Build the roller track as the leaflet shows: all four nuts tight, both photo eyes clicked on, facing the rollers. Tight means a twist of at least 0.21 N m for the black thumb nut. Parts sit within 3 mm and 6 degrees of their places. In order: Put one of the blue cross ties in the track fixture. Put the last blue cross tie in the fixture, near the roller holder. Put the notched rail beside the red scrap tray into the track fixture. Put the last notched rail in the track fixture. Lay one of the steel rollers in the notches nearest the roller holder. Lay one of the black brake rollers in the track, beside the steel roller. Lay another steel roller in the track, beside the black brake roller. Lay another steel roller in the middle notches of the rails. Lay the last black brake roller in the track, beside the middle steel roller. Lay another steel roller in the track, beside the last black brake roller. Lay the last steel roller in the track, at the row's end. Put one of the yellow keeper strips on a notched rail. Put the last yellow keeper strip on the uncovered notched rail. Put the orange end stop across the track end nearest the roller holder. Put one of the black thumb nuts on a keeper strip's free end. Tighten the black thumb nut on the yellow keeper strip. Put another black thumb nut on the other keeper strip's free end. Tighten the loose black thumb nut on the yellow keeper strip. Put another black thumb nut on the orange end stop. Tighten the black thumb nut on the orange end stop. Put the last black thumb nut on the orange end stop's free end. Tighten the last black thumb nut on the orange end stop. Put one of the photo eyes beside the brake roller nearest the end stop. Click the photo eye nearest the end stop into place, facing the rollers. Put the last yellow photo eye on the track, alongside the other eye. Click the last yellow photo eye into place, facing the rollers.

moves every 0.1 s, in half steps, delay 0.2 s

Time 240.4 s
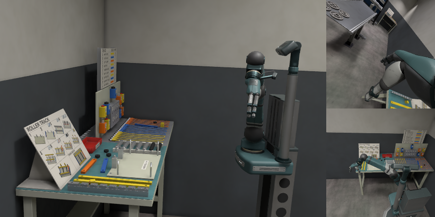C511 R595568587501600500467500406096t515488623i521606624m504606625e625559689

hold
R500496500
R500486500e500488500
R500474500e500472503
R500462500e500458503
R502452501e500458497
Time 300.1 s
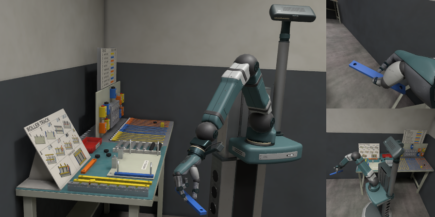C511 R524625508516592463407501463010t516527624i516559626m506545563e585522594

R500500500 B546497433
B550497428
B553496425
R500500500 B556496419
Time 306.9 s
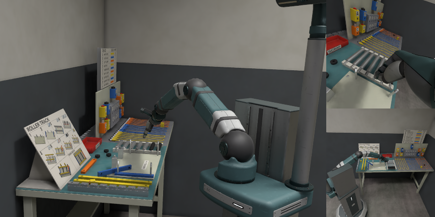C511 R481629702460592502508501600000t515540624i518550625m506544565e536549598

hold
R498500496
R493502484501496498500t500502499i499499499m500500502
R483504466501490496500t500488500i498514501m500499507
R468506441502482491500t500480500i497525501m500500508
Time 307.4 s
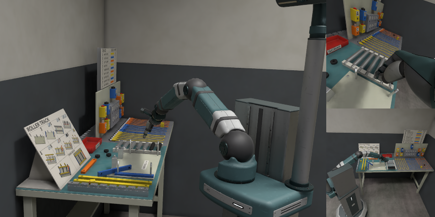C511 R481629702460592502508501600000t515540624i518550625m506545563e536549597

R457508417502476488500t500480500i498522500m500500506
R449510403503472487500m500501503
R449512400503470487500t500495500m500500502
R448512399503468487500m500500502
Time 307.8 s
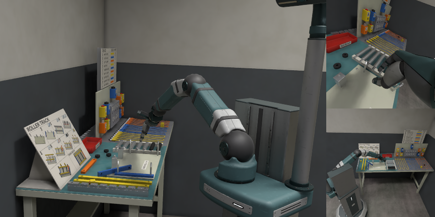C511 R475631691465594499497500600019t515524624i515571626m506544571e534543593

R446512398501468486500
R446512398503468487500m500499501
R446512398503468487500m500499501
R446512398503466487500
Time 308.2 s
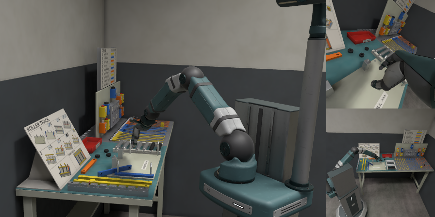C511 R466633671474597495475498597026t515518624i515575625m506544573e530536585

R444512397503466487500
R446512398504466488500
R448516402504466488500
R459536423503474493500
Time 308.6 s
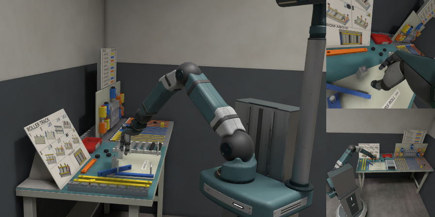C511 R456636650485599493453499588026t515518624i515575625m506543574e526531577

R472558449502482494500
R484560475
R493550487
R495532496t507497501
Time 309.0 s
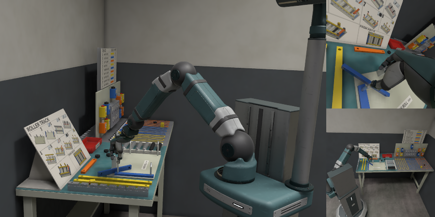C511 R448643635492600494437500578025t513520624i515575625m506543574e520532573

R495518503t510497501
R493510509t514498501
R494510513t520500502
R499510520503502500500t526502503
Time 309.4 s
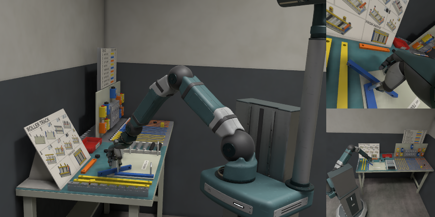C511 R447649634493600493436501577027t502518623i515575625m506543574e518535574

R493502497501500498500t535503504i500501500 B500500500
R500504500t543506505
R531514519t529500502
R542496544t497500500
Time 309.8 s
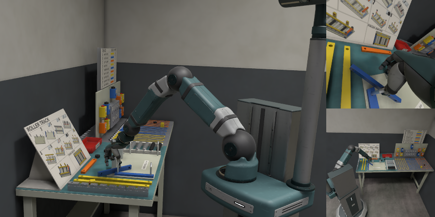C511 R441647630491599492434501575024t500520622i515575625m506543574e515536572

Rt488499500
R509500515t489499500i500499500
R505494509
R507486508500502500500
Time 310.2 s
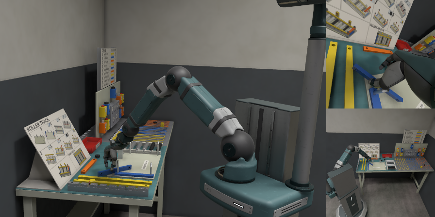C511 R443649631493599492435501576026t521519624i515576625m506543574e516536573

R503474502t499500500
R501462498t496499500
R499446494
R499434494t495498500
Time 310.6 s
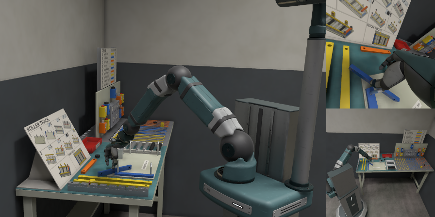C511 R444647633493599493436501577025t518520624i515575625m506543574e518535573

R509434502
R526446513502500497500t500499500
R553466530504502495500t501500500
R576486543507502495500
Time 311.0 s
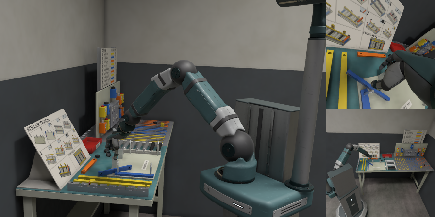C511 R445635634493600493436501577026t514518624i515575625m506543574e522529570

R582502548508504493500
R573516543505504494500
R549536529504502495500
R524550514
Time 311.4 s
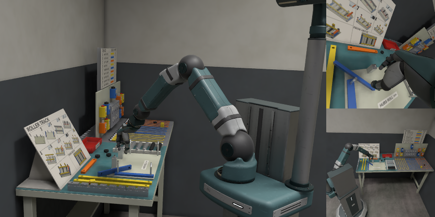C511 R459631641496600497437499578026t515518624i515575625m506543574e529524571

R509548505
R503534502
R502518501
R502506501500500500500
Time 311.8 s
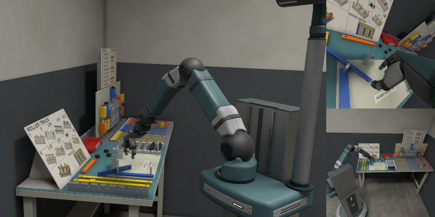C511 R465639645498600499438500579026t515518624i515575625m506543574e529527575

hold
hold
hold
R495508496t500505500i500495500
R491518493500498500500
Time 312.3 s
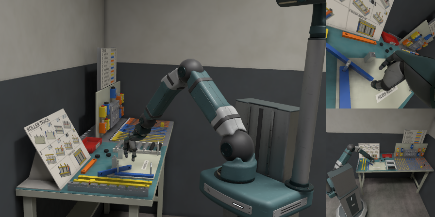C511 R465641645498600499438500579026t515518624i515575625m506543574e528528576

R486532486500496500500t500505500i500494500
R484542485501494498500t500504500
R487542487t501504499i501496499
R492536494500498500500t500502500i500499500
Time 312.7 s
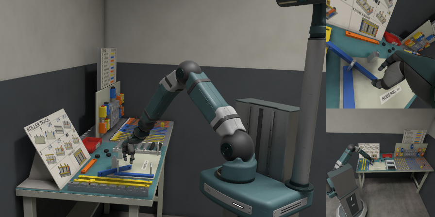C511 R463646643498600499437500577019t515523624i515569626m506543574e526530576

R495522496t500503499i500496499
R498514499t500506499i500493499m500500497
R500506500t500500501i500501500m499500500
R500502500t500498501m500500501
